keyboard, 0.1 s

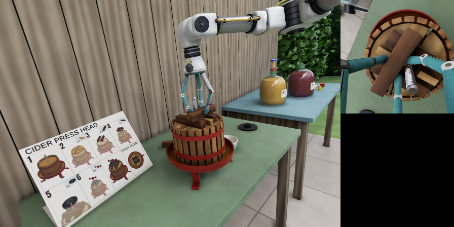R 87 222 687, 3 100 -5, -67 6 74, 35, tips 0 -26 201, 19 13 200, -19 13 199. Base. Camera 493, -4 30 95, 99 14 0

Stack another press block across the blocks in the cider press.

> r4 z3
